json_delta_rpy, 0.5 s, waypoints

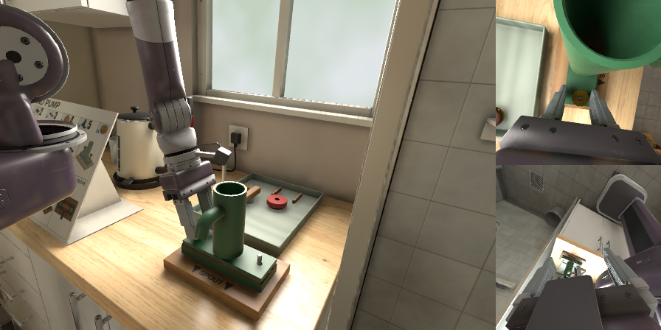R 341 -112 324, 3 43 -90, -80 -53 -28, 94. L 196 384 74, 34 0 -94, -3 -100 -1, 43. Base. Camera 493 44 375, -47 81 -35, 85 52 6

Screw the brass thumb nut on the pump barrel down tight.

{"right": {"position": {"x": -0.5, "y": 0.3, "z": -0.1}, "rotation": {"roll": 0.1, "pitch": 0.0, "yaw": 0.0}}, "left": {"position": {"x": 1.0, "y": -1.7, "z": 0.0}, "rotation": {"roll": -0.2, "pitch": -0.3, "yaw": 33.8}, "grip": 0.24}, "base": {"forward": 0.1, "left": 0.4, "turn_left": 0.0}}
